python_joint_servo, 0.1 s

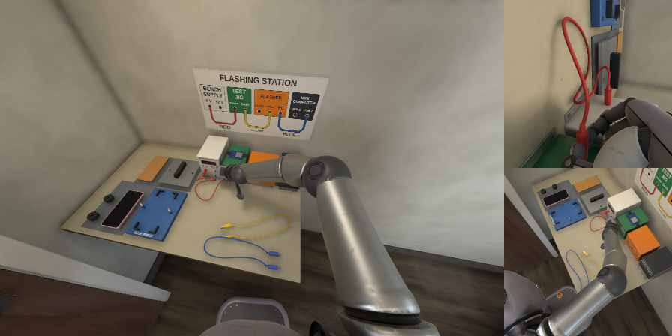R joints 101 -1 44 73 34 13 -138, 600 144 42, 63 -7 -77, 12 99 0, 2, tips 21 27 89, 16 45 91, 6 38 52, -8 36 47. Torso joints 801. Base. Camera 125 5 622, 67 4 -74, 5 -100 0
arm.servo_j([1.759, -0.020, 0.775, 1.279, 0.590, 0.221, -2.408])
arm.gripper.move(0.002)
arm.move_thumb(0.021, 0.027, 0.089)
arm.move_index(0.016, 0.045, 0.091)
arm.move_middle(0.006, 0.038, 0.052)
arm.move_ring(-0.008, 0.036, 0.047)
torso.move(0.801)
base.move(0.000, 0.000, 0.000)

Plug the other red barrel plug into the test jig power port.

arm.servo_j([1.750, 0.001, 0.759, 1.238, 0.559, 0.124, -2.437])
arm.gripper.move(0.000)
arm.move_thumb(0.017, 0.044, 0.080)
arm.move_index(0.020, 0.027, 0.078)
arm.move_middle(0.006, 0.037, 0.053)
arm.move_ring(-0.008, 0.036, 0.046)
